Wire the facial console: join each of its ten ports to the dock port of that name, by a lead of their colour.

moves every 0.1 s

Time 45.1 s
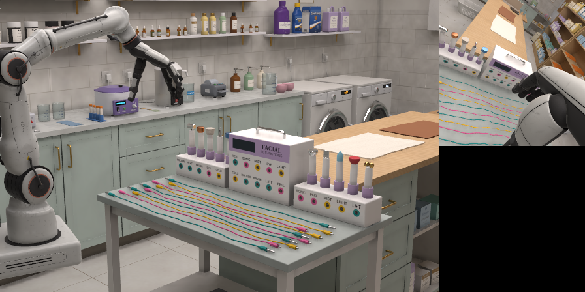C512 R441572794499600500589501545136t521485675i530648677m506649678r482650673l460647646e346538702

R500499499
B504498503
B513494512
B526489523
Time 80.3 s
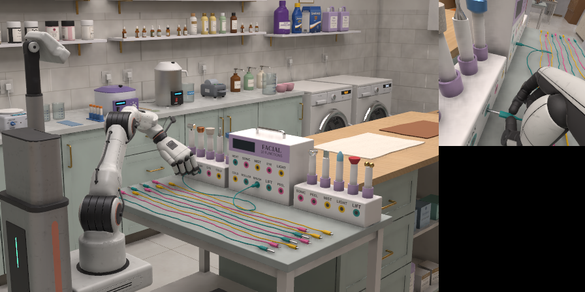C512 R469672888531591529564502423000t524551655i526578656m509564589r486560580l469560572e412598790

R505499503
R505499504
R504498504
hold
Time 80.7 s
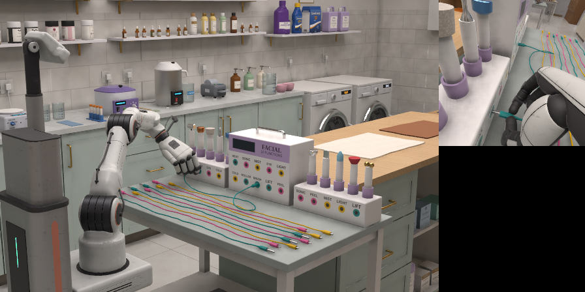C512 R471672890531591529564502423000t524552655i526578656m509564589r486560580l469560572e413601792

R502499500
hold
hold
R499499498t501507497i501494497r500501499
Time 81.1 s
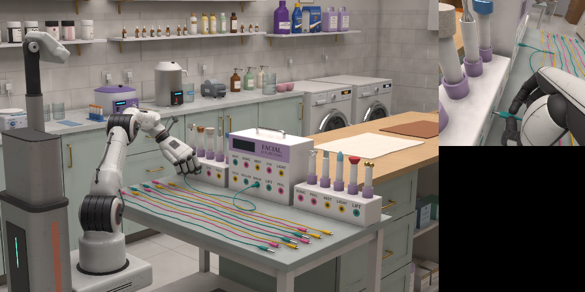C512 R471672890531591529564502423000t524551655i526578656m509564589r486560580l469560572e413601792

R498499497t500502499i500498499
Rt500499500i500501500r500499500
Ri500501500r500499500
Rt500498500i500502500
R499499498t500497500i500503500
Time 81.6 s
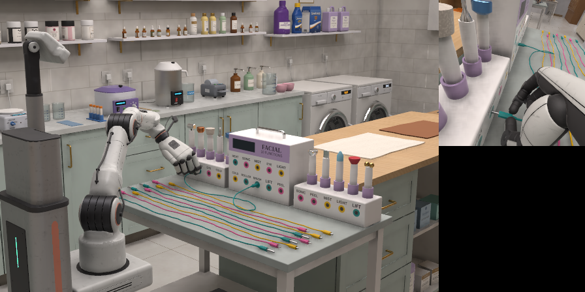C512 R471672890531591529564503423000t524550655i526579657m509564589r486559580l469560572e413600792

R496499496t500494500i499508500m500499503r500500502l500499502
R492498493t500505500i500497500m499498517r500498514l501496512
R492498492t500507500i500495500
R495498494i500495500
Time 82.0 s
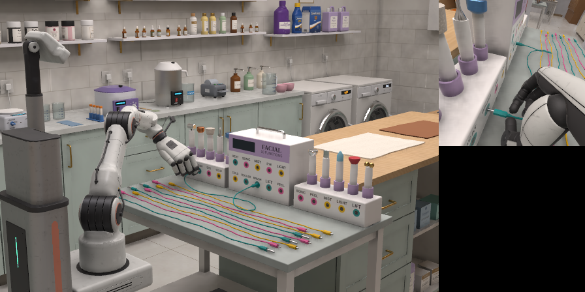C512 R468671888531591529564503423000t524552655i526580657m509561603r486557591l470556582e412598790

Rt500505500i500495500
Ri500495500
Rt501503500i501495500
Rt501504500i501495499
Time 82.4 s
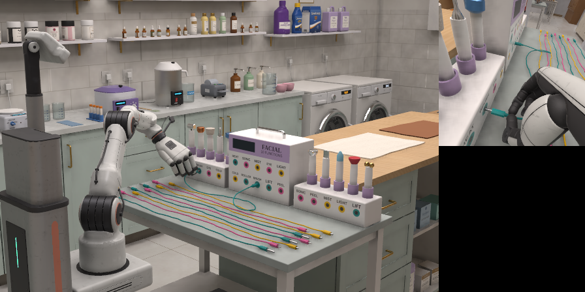C512 R468672887531591529564503423000t524556655i526576658m509561605r486557593l470555584e411598790

Rt500505499i501494498
Rt500502498i500496498
R502498501t501506496i501493495m500501497r500500497l501500498
R504498503t501509495i502489494m500500495r500500496l501501496
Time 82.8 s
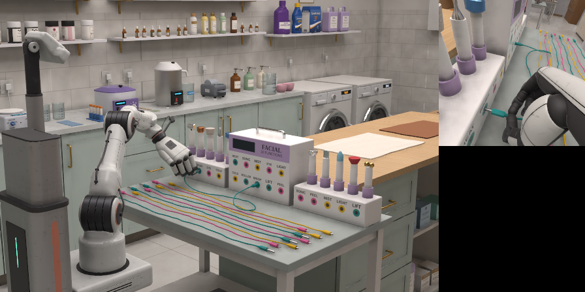C512 R468671887531591529564502423000t524556655i526575658m509562604r486558593l470555584e411598790

R506498504t501510495i502489494r500500496
R507498503m500500495r500500496l501501496
R507498504500500500500m500500496r500500496l501501497
R507499506m500500496r500501496l500501497
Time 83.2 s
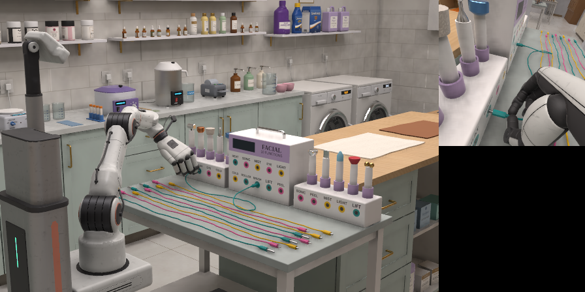C512 R470671889531591528564502423000t522556655i526575658m509562598r486558587l470557578e412600791

R507499506m500500496r499501496l500501497
R508499505
R508499505t504511495m500500496r500501496l500501497
R507498505m500500496l500501497
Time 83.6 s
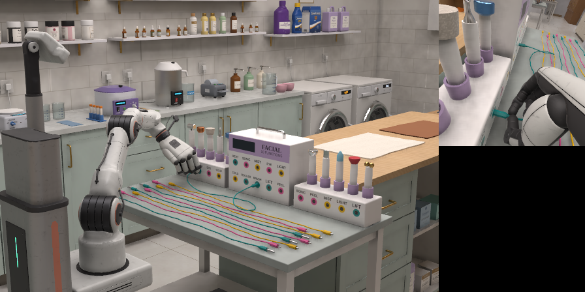C512 R472671891530591528563503423000t521556655i526576658m509562593r486558583l470558575e413602793

R507499504
R507499504m500502498r499502498
hold
hold
R502499500t504508495i502491494m500500501r500501500
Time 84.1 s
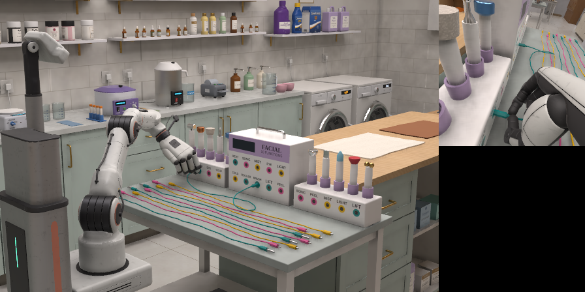C512 R471671891531591528563503423000t521557655i526576658m509564589r486560580l469559573e413603794

R498499497t504499498i501501497m500499507r500500504l500500503
R496499496t503489500i499512498m500498513r500497511l502496507
R496497495t502486502i498516500m500499508r500498508l501498506
R494490493t500488501l500499503
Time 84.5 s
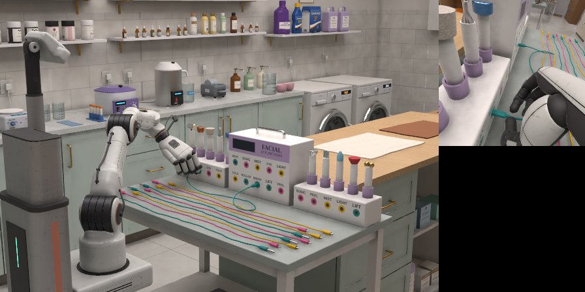C512 R471671890531591529564502423001t524550654i526583656m509562600r486558588l470556578e413601792

R492482490m500500503r500500503l500499502
R492474481500501500500t500499499m500500505l500500502
R494472471499503500500r500500503l501500502
R498475460499505500500r500499502l501500503
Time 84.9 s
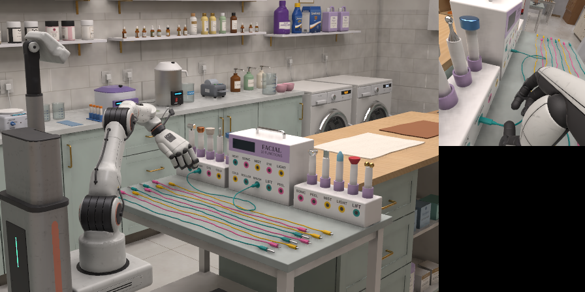C512 R468663884531591528563502422013t524542655i525592657m509562604r486558591l469556581e411593785

R503481452499506500500r500499502
R507484446499507500500l500500502
R508485446499508500500l500500501
R509486447498509500500
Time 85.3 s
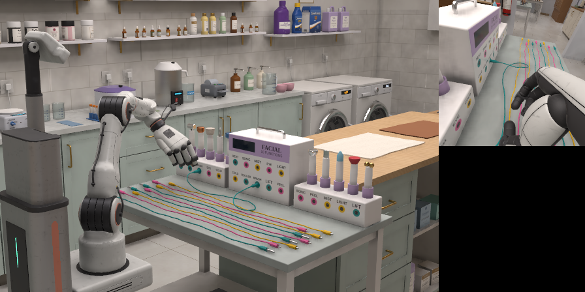C512 R469654861534591525555502417013t524542655i525592657m509562605r486557594l470556584e410580768

R512487447498509500500
R517488447498509500500
R521490449498509500500
R525493451497510500500
